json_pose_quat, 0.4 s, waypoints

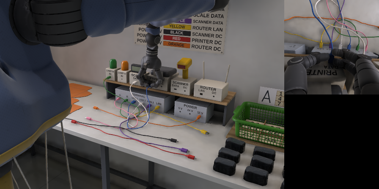R 816 -175 155, 6 8 -99, 5 100 9, 7, tips 0 -18 159, 15 10 160, -15 15 160. Base. Camera -550 -763 662, 85 39 -35, 42 -91 0
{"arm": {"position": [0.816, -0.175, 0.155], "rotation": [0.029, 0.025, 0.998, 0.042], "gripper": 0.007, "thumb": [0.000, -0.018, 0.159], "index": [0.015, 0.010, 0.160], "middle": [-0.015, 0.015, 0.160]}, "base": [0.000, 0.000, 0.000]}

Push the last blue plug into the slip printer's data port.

{"arm": {"position": [0.816, -0.176, 0.155], "rotation": [0.028, 0.025, 0.998, 0.043], "gripper": 0.024, "thumb": [0.000, -0.026, 0.159], "index": [0.015, 0.023, 0.159], "middle": [-0.015, 0.024, 0.160]}}
